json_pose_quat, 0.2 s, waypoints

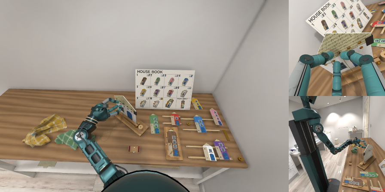R 561 172 199, 74 -59 -33, -53 -21 -82, 18, tips 0 -17 152, 15 9 152, -15 8 153. Base. Camera 110 2 755, 69 2 -72, 2 -100 0
{"arm": {"position": [0.561, 0.172, 0.199], "rotation": [0.109, -0.529, 0.620, -0.569], "gripper": 0.018, "thumb": [0.000, -0.017, 0.152], "index": [0.015, 0.009, 0.152], "middle": [-0.015, 0.008, 0.153]}, "base": [0.000, 0.000, 0.000]}

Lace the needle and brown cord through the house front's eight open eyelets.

{"arm": {"position": [0.571, 0.167, 0.194], "rotation": [0.110, -0.531, 0.619, -0.569], "index": [0.014, 0.008, 0.152], "middle": [-0.014, 0.009, 0.152]}}
